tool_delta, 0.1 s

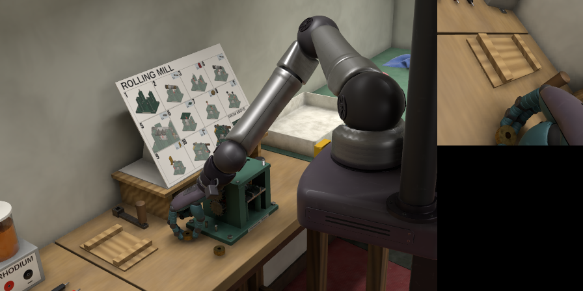R -125 779 1171, 0 100 0, -99 0 16, 18, tips 15 31 124, 23 65 125, 6 63 125, -10 41 58, -21 40 53. Camera 798, -3 42 91, 100 6 0

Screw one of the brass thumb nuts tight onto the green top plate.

R500499486500500500485t502520493i498489497m500491496r499501499l500501499
